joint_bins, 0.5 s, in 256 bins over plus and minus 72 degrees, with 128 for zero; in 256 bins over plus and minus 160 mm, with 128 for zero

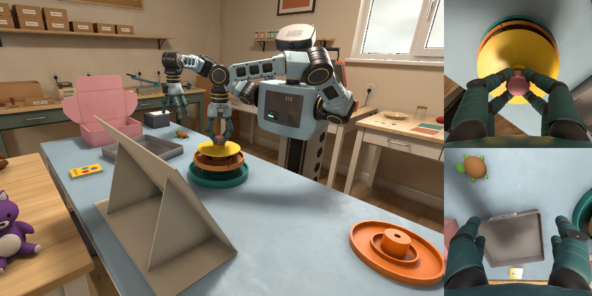R joints 138 52 -126 90 -63 95 120, 481 -311 171, 0 0 -100, 0 100 0, 112, tips 19 -66 131, 19 66 131, -19 66 131, -19 -66 131. L joints 131 2 -127 69 -39 80 7, 504 5 140, 0 0 -100, 75 -67 0, 11, tips 19 13 130, 19 -14 131, -19 -11 130, -19 13 131. Torso joints 539. Base. Camera 1081 628 438, -64 -67 -37, -73 68 2

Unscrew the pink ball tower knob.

128 128 128 128 128 128 128 255 128 128 128 128 128 128 128 128 128 128 128 128 128 128 127 127 129 129 232 0 128 128 128 128 128 128 128 128 128 128 128 128 128 128 128 128
